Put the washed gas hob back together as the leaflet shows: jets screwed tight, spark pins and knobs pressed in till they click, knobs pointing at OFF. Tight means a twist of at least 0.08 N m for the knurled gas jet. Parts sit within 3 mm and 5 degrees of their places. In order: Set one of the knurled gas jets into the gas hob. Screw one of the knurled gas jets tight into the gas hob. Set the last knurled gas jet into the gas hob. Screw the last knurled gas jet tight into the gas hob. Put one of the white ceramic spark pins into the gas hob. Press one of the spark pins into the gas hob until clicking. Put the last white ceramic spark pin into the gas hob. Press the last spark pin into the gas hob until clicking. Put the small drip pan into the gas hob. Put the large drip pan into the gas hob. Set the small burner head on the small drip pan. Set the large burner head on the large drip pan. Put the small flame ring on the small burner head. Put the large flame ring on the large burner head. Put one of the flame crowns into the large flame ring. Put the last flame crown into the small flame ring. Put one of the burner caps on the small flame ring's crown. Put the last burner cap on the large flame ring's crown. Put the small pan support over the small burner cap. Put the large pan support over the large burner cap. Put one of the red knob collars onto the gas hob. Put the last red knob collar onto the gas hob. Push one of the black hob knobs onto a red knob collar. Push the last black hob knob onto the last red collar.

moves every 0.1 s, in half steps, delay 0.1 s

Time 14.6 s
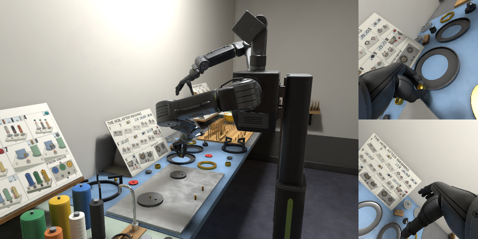C513 R511545641500600500407500536081t513490603i518589604m503589605r489590602l476588586e604478641 L505622596500600500562500422007t513471604i520452605m505451605r491464547l482465543e491549512

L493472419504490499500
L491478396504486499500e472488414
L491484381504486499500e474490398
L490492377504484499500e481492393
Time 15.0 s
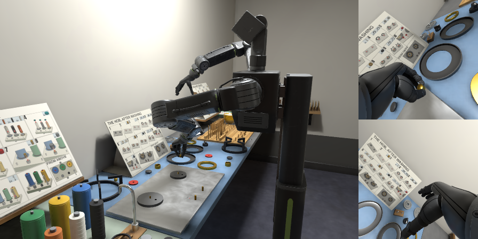C513 R510545641500600500407500536081t513490603i518589604m503589605r489590602l476588586e604478641 L504618582500600503567503426007t513471604i520452605m505451605r491464547l482465543e486547497

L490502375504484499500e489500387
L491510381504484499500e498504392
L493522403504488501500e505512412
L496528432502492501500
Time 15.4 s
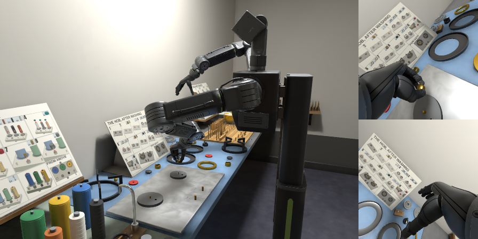C513 R510545641500600500407500536081t513490603i518589604m503589605r489590602l476588586e604478641 L502618563499600506573504432007t513471604i520452605m505451605r491464547l482465543e485547482

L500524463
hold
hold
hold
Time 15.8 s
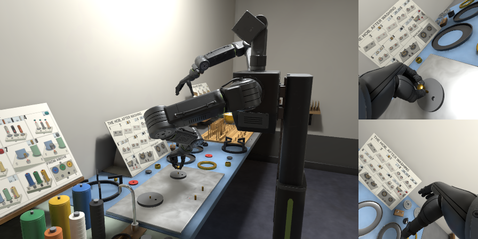C513 R510545641500600500407500536081t513490603i518589604m503589605r489590602l476588586e604478641 L501622554499600507575505434007t513471604i520452605m505451605r491464547l482465543e486549474

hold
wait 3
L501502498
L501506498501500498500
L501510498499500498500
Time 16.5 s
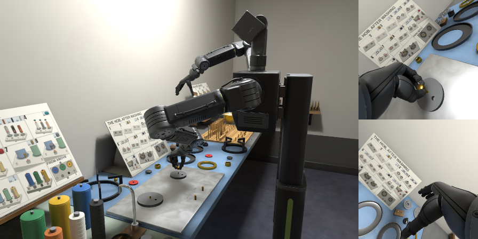C513 R510545641500600500407500536081t513490603i518589604m503589605r489590602l476588586e604478641 L501622554499600507575505434007t513471604i520452605m505451605r491464547l482465543e486549474

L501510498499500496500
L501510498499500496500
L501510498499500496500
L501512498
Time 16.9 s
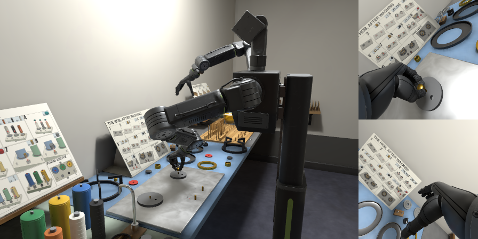C513 R510545641500600500407500536081t513490603i518589604m503589605r489590602l476588586e604478641 L501624554502600506575503434007t513471604i520452605m505451605r491464547l482465543e486550474

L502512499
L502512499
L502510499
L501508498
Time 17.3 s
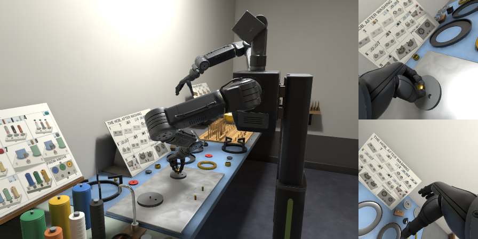C513 R510545641500600500407500536081t513490603i518589604m503589605r489590602l476588586e604478641 L501627554502600506575502434007t513471604i520452605m505451605r491464547l482465543e487551475

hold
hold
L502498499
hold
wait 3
